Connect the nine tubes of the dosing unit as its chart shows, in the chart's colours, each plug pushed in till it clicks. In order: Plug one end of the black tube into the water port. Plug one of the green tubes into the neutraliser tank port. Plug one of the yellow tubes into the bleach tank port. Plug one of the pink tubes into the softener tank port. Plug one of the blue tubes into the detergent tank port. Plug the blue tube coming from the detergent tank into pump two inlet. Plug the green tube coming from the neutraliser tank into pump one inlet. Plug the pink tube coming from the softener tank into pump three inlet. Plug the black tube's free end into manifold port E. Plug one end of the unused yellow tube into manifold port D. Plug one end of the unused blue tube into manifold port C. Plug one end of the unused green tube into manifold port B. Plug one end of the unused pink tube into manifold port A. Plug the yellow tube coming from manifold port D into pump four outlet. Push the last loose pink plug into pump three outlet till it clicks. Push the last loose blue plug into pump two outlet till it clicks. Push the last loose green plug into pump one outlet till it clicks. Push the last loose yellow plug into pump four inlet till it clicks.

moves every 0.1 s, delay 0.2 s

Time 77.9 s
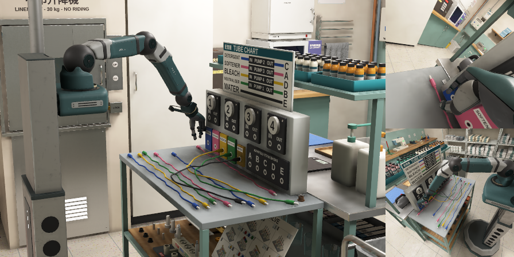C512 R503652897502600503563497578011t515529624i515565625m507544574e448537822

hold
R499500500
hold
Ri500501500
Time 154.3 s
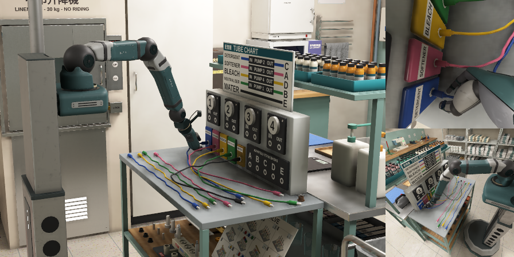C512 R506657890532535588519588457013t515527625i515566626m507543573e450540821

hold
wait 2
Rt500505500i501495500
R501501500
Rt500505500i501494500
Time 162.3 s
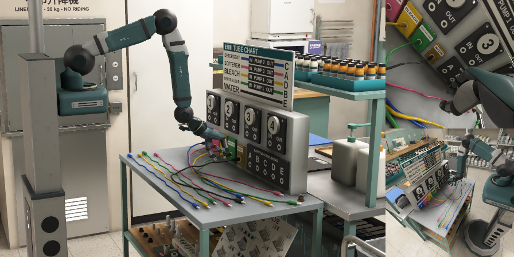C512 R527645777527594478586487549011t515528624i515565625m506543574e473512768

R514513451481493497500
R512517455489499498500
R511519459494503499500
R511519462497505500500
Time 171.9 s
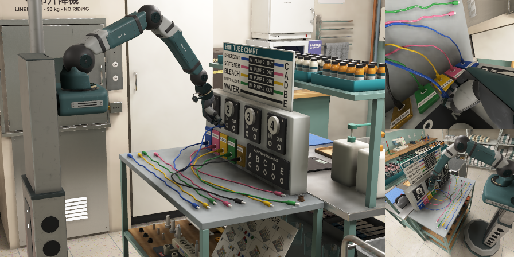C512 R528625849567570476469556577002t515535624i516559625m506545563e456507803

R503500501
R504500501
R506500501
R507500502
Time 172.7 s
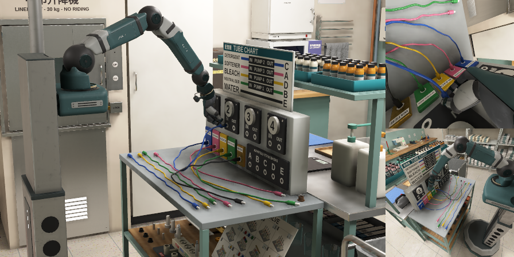C512 R529625849567570476470556577002t515535624i516559625m506545563e456509803

hold
Rt502522491i504478490
R502500500500500500500t500508498i501492498
R499500499500499500500t500499500i499501500
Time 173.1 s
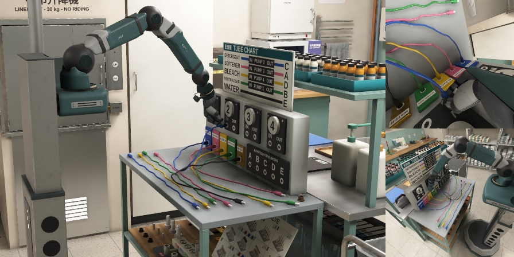C512 R529625849567570476470556577002t516535624i516559625m506545563e456509803

R498500499t500497500i499503500
R497500498499499500500t500497500i499503500
R494500497499498501500
R491501496498498501500
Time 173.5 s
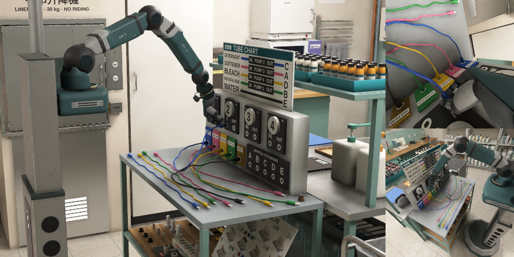C512 R529625849567570476469556577007t515532624i516562625m506546563e456508803

R491501496498498501500t500498500m500499503
R494500497t500498500i500501500m500499504
R496500499t500498500m500499507
Ri500501500m500500505
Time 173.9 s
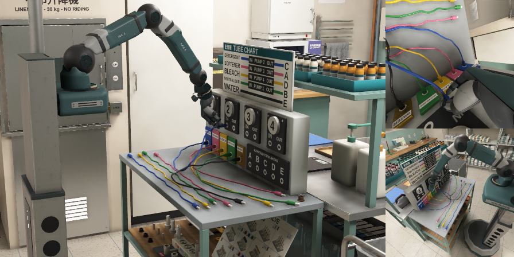C512 R526625848567570476466557575009t515530624i515564625m506544565e455506803

R500500500m500501504
Rm500500502
Rm500500502
Rm500500502
R500501500t500504500i500495500m500499503
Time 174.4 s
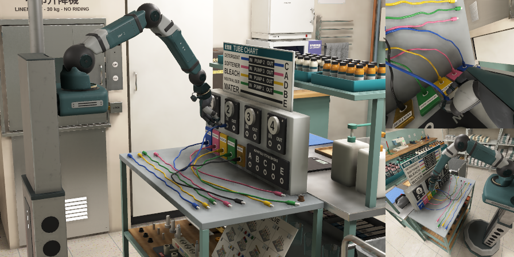C512 R525625848567570476466557575010t515529624i515565625m507544572e455506803

hold
R501502500i501495500
Rt500503500i501495500
Rt500503500i501495500
Rt500503500i500495500
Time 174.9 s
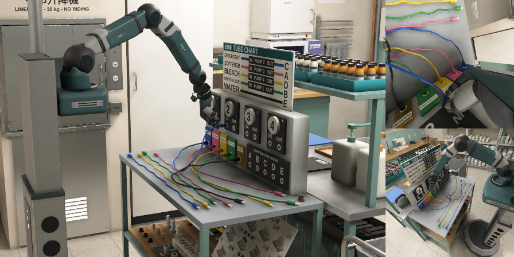C512 R526626848567570476466557575003t515533624i516559626m507543574e455507803

Rt499498500i500495500
Rt500504499i501495498
Rt501515495i502486494m500500498
Rt503525491i505477489m500500497
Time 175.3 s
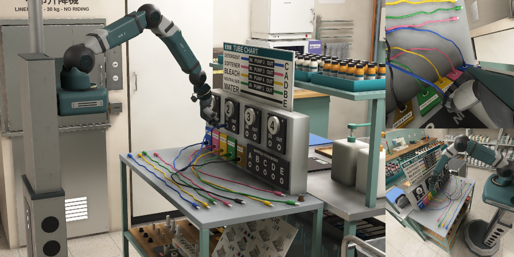C512 R526626848567570476466557575001t515533624i516555626m507543574e455507803

Rt503527489i505474487m500500497
Rt503527489m500500497
Rt503527488i505474486m500500497
Rt503528487i505472485m500500497
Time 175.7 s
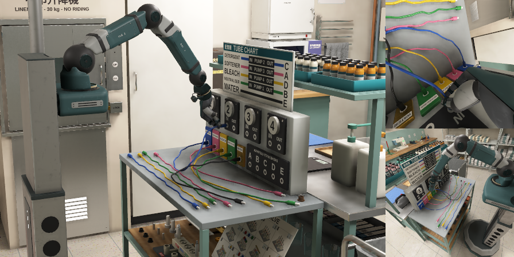C512 R526626847567570476466557575000t515536624i516554625m507543571e455507803

R501499502t503529487m500500497
R503499503i505471484m500500497
R505499504t503531485i506469482m500500497
R508498504t504534483i507466480m500500497
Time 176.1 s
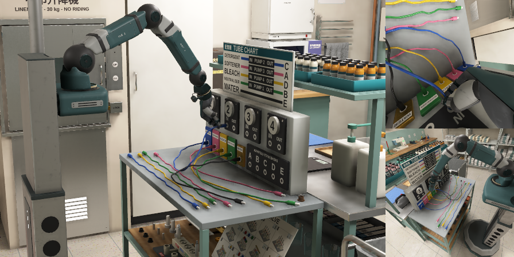C512 R526625848567571476466557575000t516537624i517554625m507543567e455507803

R511498505
R512498505i507466480m500501498
R514498506
R515498506
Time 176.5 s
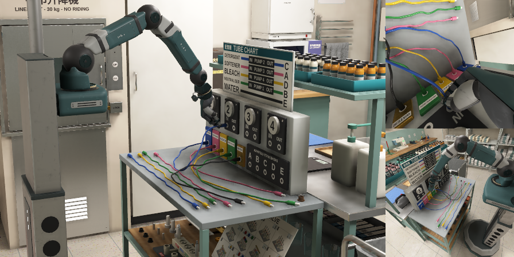C512 R526625848566571476466557574000t517537624i517554625m507544564e456508803

R516498505
R513497504
R514497504501501499500
hold
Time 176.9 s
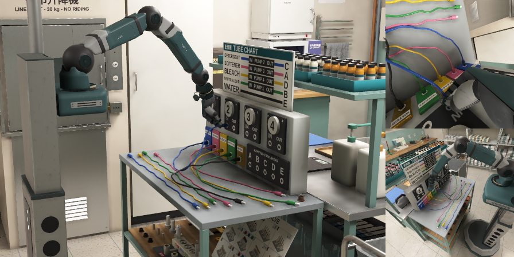C512 R528625849566571475465558574000t518537624i517554626m507544563e456509803

hold
R505499501501499498500
R498501498
R497502498
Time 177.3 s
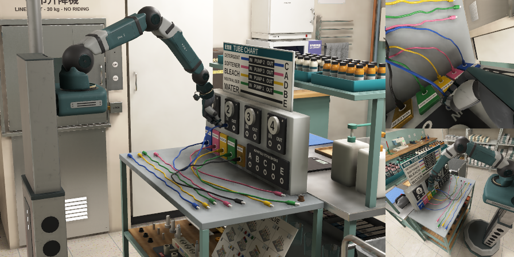C512 R528625849565571475466558574000t518537624i517554626m507544563e456509803

R498501499
hold
hold
Rt503531485i507469483
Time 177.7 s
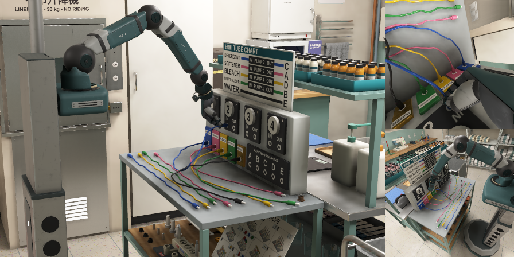C512 R527625848567571476466557575000t516537624i516554625m507544563e456507803

R498499500500499500500t501515494i503485493m500500502
R494493503t500496499i500506499m500499508
R489485505500498500500t499490501i499513500m500499510
R482476503t499489501i498515500
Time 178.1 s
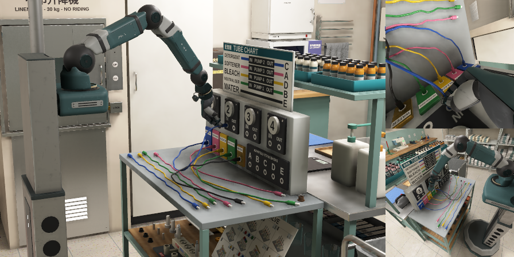C512 R527625848567571476466557574000t516536624i517554625m507544564e455507803

R478473496500498500500t499491501i498510501m499500504
R479474481502502499500t500497500i499503500
R484479466504506498500
R501497453506513497500i500499500
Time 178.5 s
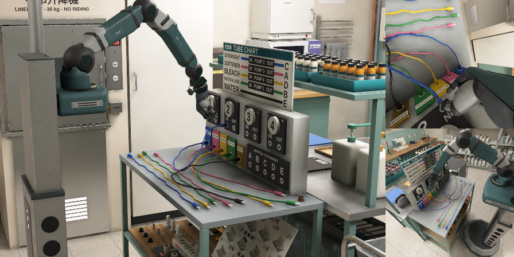C512 R518614847568570478465557574015t515526624i515568625m506543574e449495800

R520517446507518496500
R532528443508520495500
R535527443509521494500
R533524441509521494500
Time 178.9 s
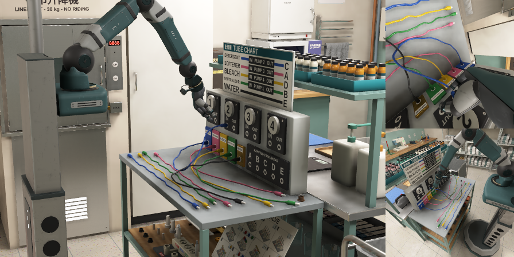C512 R523618826566569470486550585014t515526624i515567625m506543574e453493792

R533522439509521493500
R535521439509521493500
R535521439509520492500
R535520439508520492500
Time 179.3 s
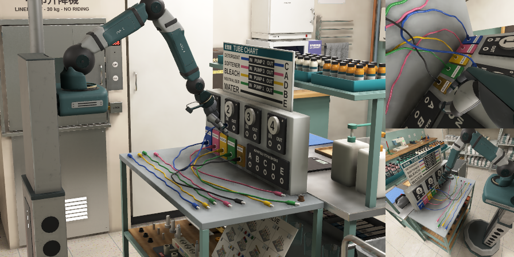C512 R536627804562568461514540591014t515526624i515567625m506543574e464501782

R534520439508519492500
R534520439508519491500
R535520439508519490500
R534520439508518490500
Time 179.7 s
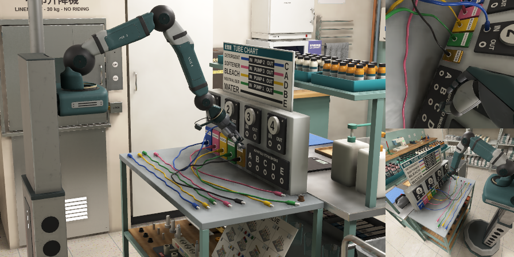C512 R551636776556567452546523586014t515526624i515567625m506543574e473512769

R533520439508517491500
R530521442506515492500
R528521447504512493500
R525521455503510494500
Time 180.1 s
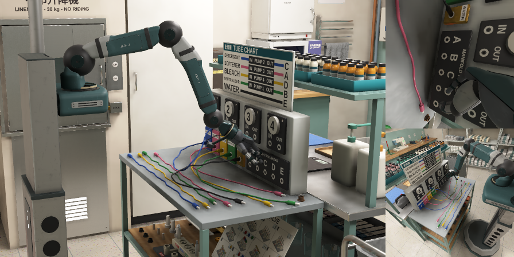C512 R564644755552567447566509575014t515526624i515567625m506543574e479527757

R523521460502508496500
R521521464501506498500
R520521467500505499500
R517517474500504499500
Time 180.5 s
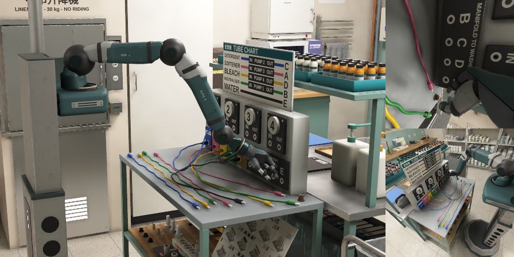C512 R574652736549566443576501565014t515526624i515567625m506543574e480543748

R513512482
R507506492
R502502498500500500500
hold
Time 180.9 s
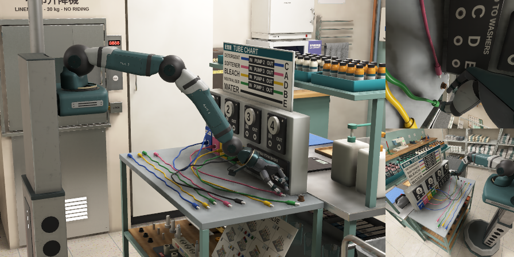C512 R580659726546566440579500561014t515526624i515567625m506543574e479553745

hold
hold
R505505495501501500500
R509511490502502501500
R510515487502503502500
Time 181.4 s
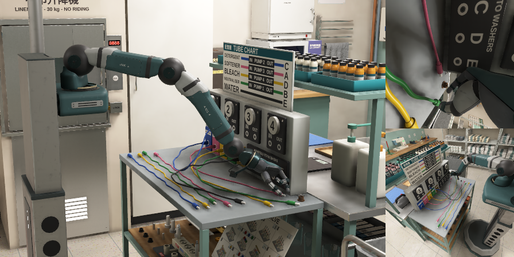C512 R581660726546566440579500561014t515526624i515567625m506543574e479555745

R510514487503503501500
R508511490502503500500
R505508493
R504506495
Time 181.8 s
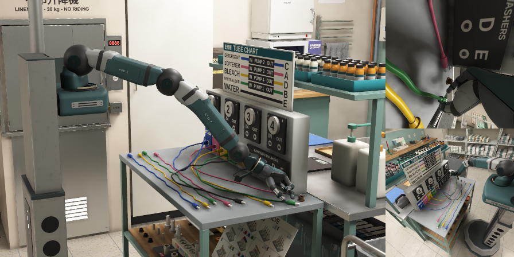C512 R585665721542569441582500557014t515526624i515567625m506543574e476568743

R503505496
R501504498
R500503499
R500503500500500501500
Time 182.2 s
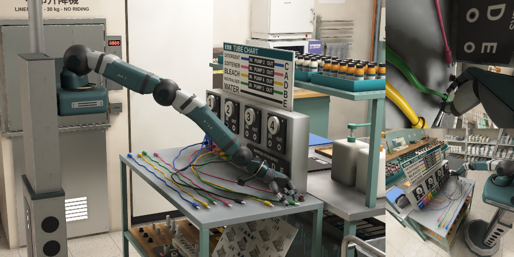C512 R586667719542569440582499557014t514526624i515567625m506543574e474573743

Rt502500500
hold
Rt501505500i500495500
hold
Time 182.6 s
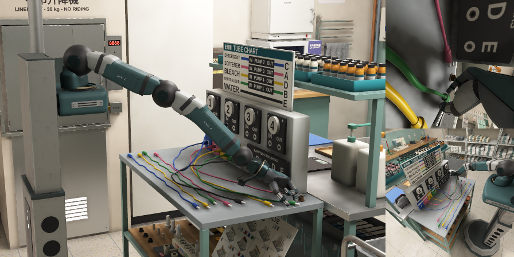C512 R586667719541569440582500557014t514526624i515567625m506543574e474574743

hold
Rt501505500i501493500
hold
Rt501505500i501492499
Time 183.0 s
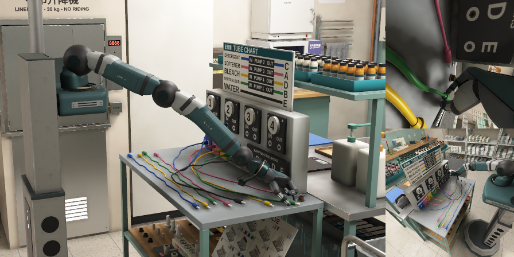C512 R587667719542569440582500557008t514530624i515565626m506543574e474574743

Rt501505498i501491497
Rt502516495i503481493m500500497
Rt503525490i505473488
Rt503526489i505473487m500500497
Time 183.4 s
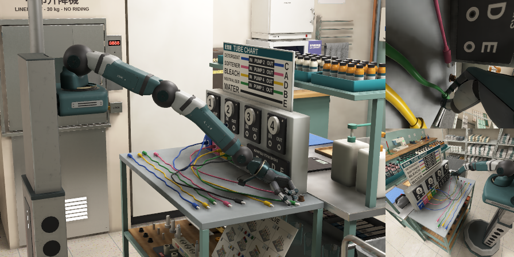C512 R587667719542569440582499557003t515534624i515561626m506543573e474574743

Rt503526489i505472487m500500497
R498503499m500500497
R498502500t503524490m500500497
R498502500m500500497
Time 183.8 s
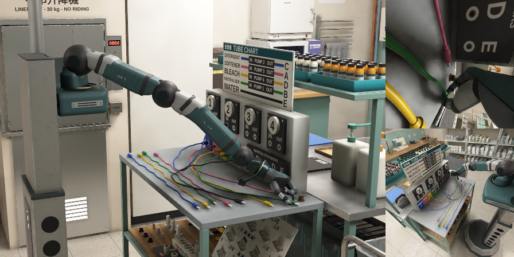C512 R587667719542568440582499557002t515535623i516561626m506544569e474574743

R498501500501501501500
R496501500504503503500i504472487m500500497
R494500501508505505500
R493500502510507506500m500500497
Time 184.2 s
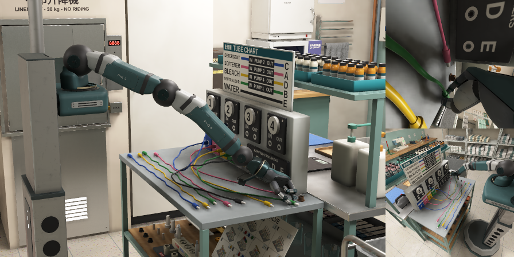C512 R586667719539572442584499555002t515535624i516560625m506544566e475572742

R493500502510507506500t503522491i504475489m500501498
R493500502510507506500t502518493i503478491
R493500501509507506500t503521492i504476490m500501499
R496499501506505504500t503523490i505473488
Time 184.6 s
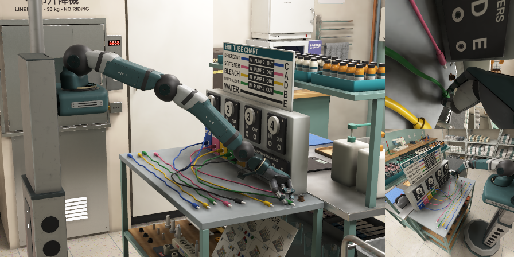C512 R583666720528581449588499547002t515535624i515560625m506544563e476567742

R498498500t504525489i506472487
R499496500i505472487
R500495500t503522491i505475489
R501495500t501514495i503482493
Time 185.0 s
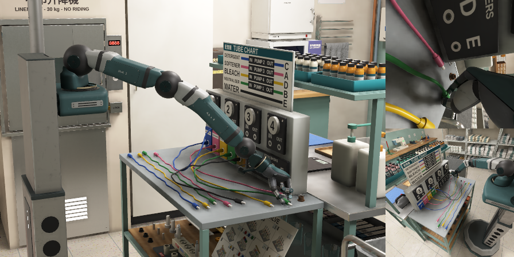C512 R581665720523585452590500543002t516535623i515560625m506545563e477564741

Rt501509497i502486495
hold
hold
Rt501511497i502487496
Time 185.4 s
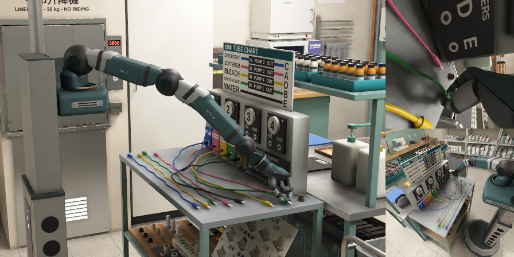C512 R582665720523585452590500543004t515534624i516560625m506545563e477563741

R498495500
R495486498
R488478495500501500500
R477476491500502500500
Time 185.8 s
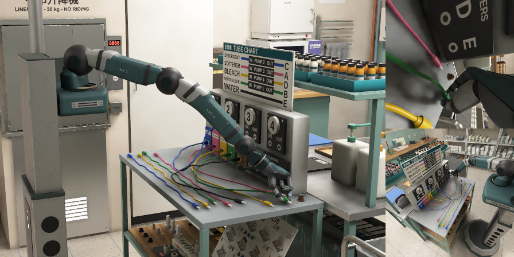C512 R581662720523585452590500543004t515534624i515560626m506545563e478558741

R468478488500503500500
R462481486500504501500t501514495i503484494
R459483485500504501500t501517494i503481493
R458484484500504501500t502520493i504479492
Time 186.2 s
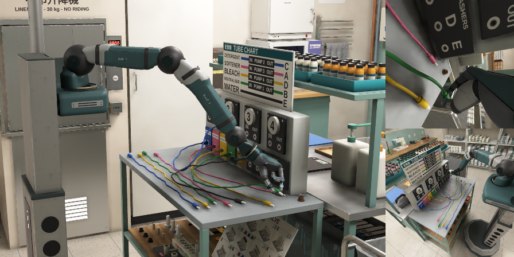C512 R569653715522584451592499540004t515534624i516560626m506545563e478538738

R459484483500505500500t502522492i504476490
R459484484500505500500t503524490i505474488
R459484484500505501500t503525489i502472486
R458483485500505501500
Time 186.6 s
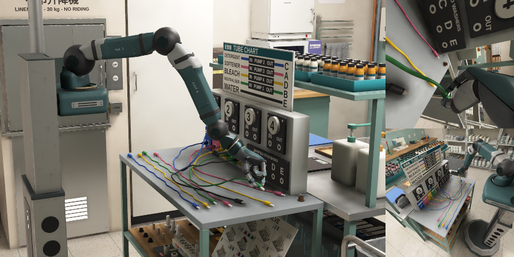C512 R552646709519584450594499534002t514535623i520560626m506545563e475523734

R458483490500504501500t505525490i504473487
R458483498499502501500
R460484514498498501500
R463486533498494501500
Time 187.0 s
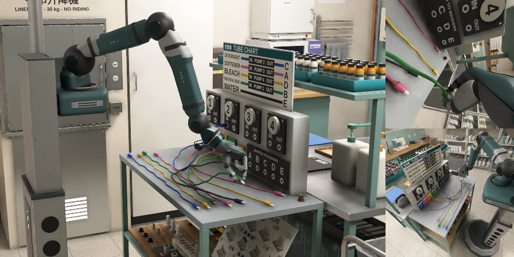C512 R532638706516584449596500530002t514535623i517560626m506545563e469510731

R468488549498490501500
R474490559497486501500
R477491564497484501500
R478492567497483501500
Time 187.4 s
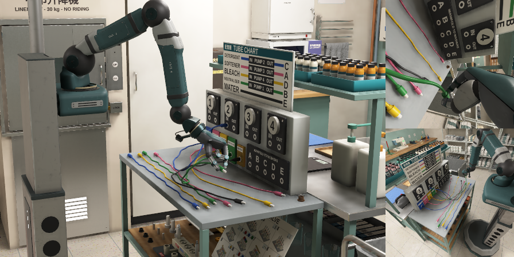C512 R521633724523583448591502542002t514535623i517560626m506545563e467501740

R479491567497482501500
R479492568497481501500t506525489
R479492568497480500500
R478492569498480500500
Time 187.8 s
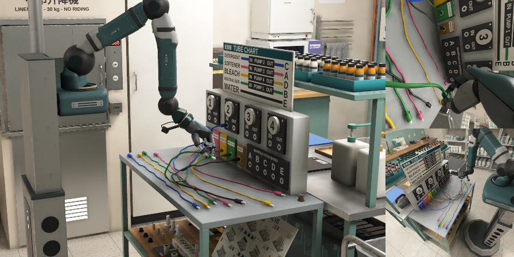C512 R510629754536580453575505566002t515535623i518560626m506545563e465496755

R478491569498479500500
R478491568498479499500
R479492568498478499500
R478492569498478499500
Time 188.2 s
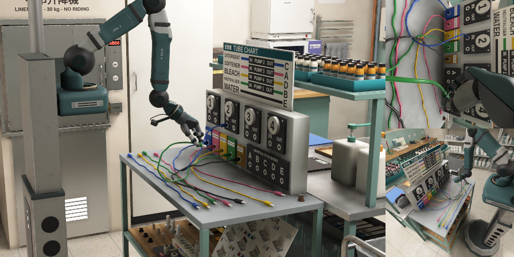C512 R502626778548578461555507583002t516535623i518560626m506545563e460492772

R478491569498478499500
R478491569498479499500
R478491569498479499500
R478490569498479499500
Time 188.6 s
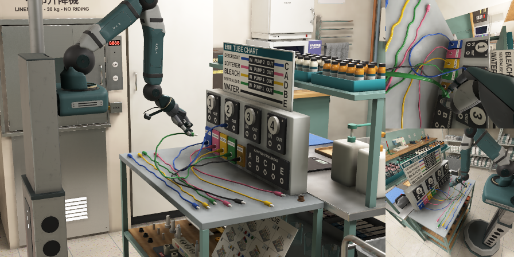C512 R492621809561576476524511596002t516535623i518560626m506545563e451488787

R482491567498481498500
R488493564498483498500
R495495559498486499500
R501497553497489499500
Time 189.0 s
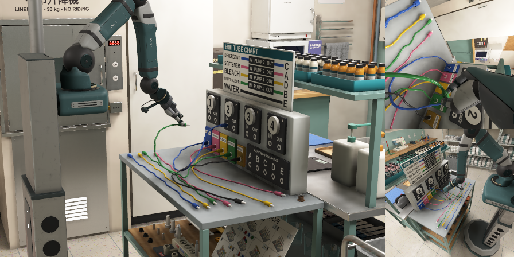C512 R486618832567573489502514599002t516535623i518560626m506545563e441487798

R507498549497491499500
R511500546497492499500
R513501546497493499500
R514500545497493499500
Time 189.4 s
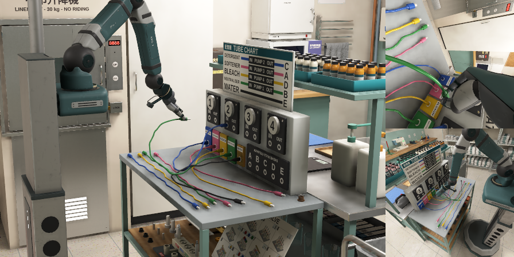C512 R489617853569572495488519597002t516535623i518560626m506545563e438489804

R514500545497494499500
R515501544497494499500
R515506542497494499500t505524490
R515513537497495499500
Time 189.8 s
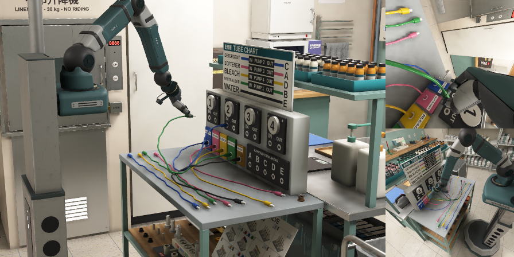C512 R496618874571571498478524595002t516535623i518560626m506545563e439496810

R515515530498496499500
R515513523498498499500
R514509516499499499500
R514506511499499499500
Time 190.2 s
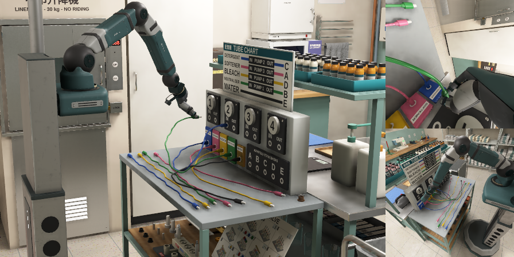C512 R502623885572570499474528593002t518535624i517560626m506545563e441507816

R511504507t503522491i503475489
Rt502519493i502478491
Rt501516494i502481492
Rt500510497i502488496
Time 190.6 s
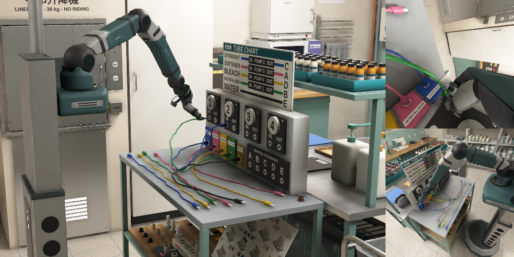C512 R507625888572569498474529592002t519535624i516560625m506545563e443512818

R500500500
Rt499510497
hold
hold
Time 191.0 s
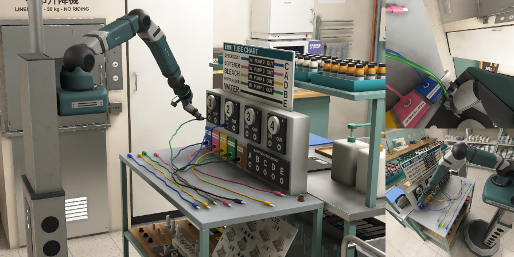C512 R507625888572569499474529592003t518534624i516560626m506545563e443512818

hold
hold
R503499501497498500500
R505498502494496499500
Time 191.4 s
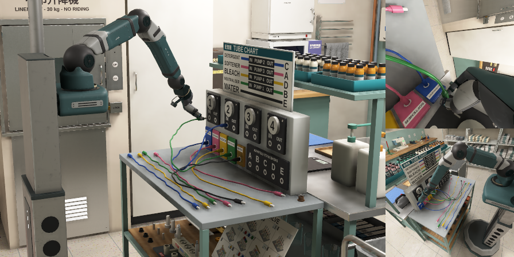C512 R507625888572569498474530592003t518534624i516560626m506545563e443512818

R506499503495496499500
R506500503497497499500t499511497
R505500502
R505500501499500500500i502487496
